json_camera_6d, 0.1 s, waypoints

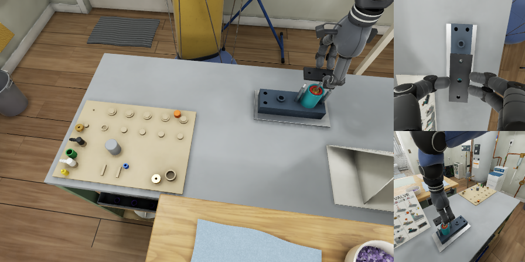R 371 -165 669, 2 48 88, 16 -87 47, 36, tips 0 -30 159, 15 29 160, -15 29 160. Base. Camera 704, -2 -48 -88
{"arm": {"position": [0.371, -0.165, 0.669], "rotation": [-0.986, -0.132, 0.101, 0.165, -0.866, 0.473], "gripper": 0.036, "thumb": [0.000, -0.030, 0.159], "index": [0.015, 0.029, 0.160], "middle": [-0.015, 0.029, 0.160]}, "base": [0.000, 0.000, 0.000]}

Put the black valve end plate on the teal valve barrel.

{"arm": {"position": [0.378, -0.160, 0.683], "rotation": [-0.989, -0.113, 0.099, 0.147, -0.864, 0.481], "gripper": 0.021, "thumb": [0.000, -0.024, 0.157], "index": [0.015, 0.024, 0.159], "middle": [-0.015, 0.024, 0.159]}, "base": [0.000, 0.000, 0.001]}
